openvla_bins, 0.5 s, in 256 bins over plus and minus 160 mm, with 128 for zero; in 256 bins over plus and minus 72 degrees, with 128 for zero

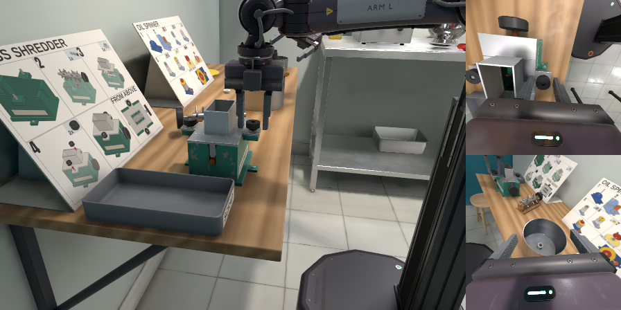R 179 -355 1133, -73 60 -33, -69 -60 42, 110. L 42 -68 699, 0 90 43, 98 8 -17, 40. Base. Camera 351, 1 -90 -43

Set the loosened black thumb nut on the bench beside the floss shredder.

128 128 128 128 128 128 255 128 129 128 127 221 172 92 128 128 128
